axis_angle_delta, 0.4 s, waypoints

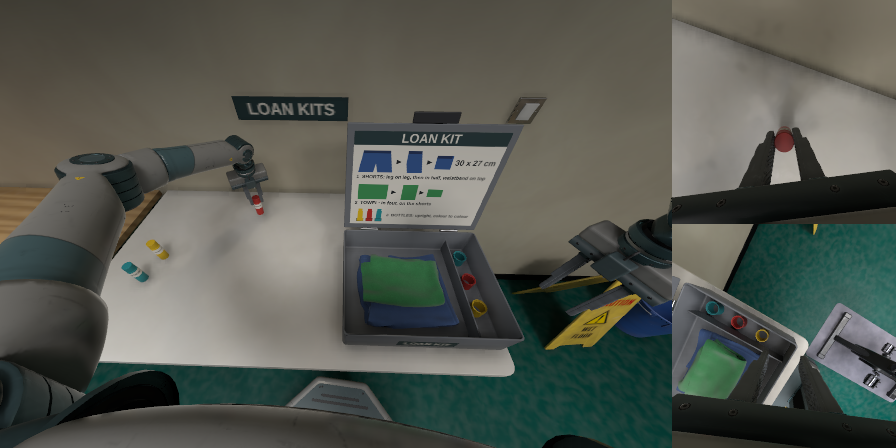R 382 -435 267, 0 0 -100, -89 -45 0, 50. L 765 415 93, 17 11 -98, 56 -83 0, 29. Base. Head 7 49. Camera 133 9 720, 65 8 -75, 12 -99 0

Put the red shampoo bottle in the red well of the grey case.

right position: 0.0 0.0 0.0
left position: -8.6 -8.2 8.8; rotation: -0.78 0.47 0.42 0.1; gripper: 2.3
base: 0.0 0.0 0.0
head: 0.0 -0.1
